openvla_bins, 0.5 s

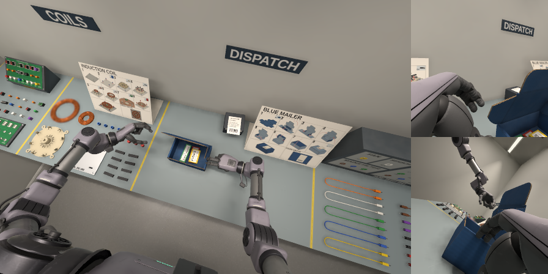R 47 153 874, -59 9 80, -74 -45 -49, 74, tips 15 3 125, 24 90 126, 5 94 125, -11 40 66, -27 38 60. L -295 -4 798, 73 30 62, -37 93 -2, 47, tips 15 -15 124, 23 -77 125, 5 -77 125, -11 -40 66, -27 -38 59. Base. Camera 1788, 0 -36 -93

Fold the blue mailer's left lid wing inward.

128 128 128 128 128 128 157 128 128 128 128 128 128 128 126 127 128 128 128 128 128 128 160 107 151 124 166 125 126 128 128 128 128 128 128 128 128 128 128 128 128 128 128 128 128 128 128
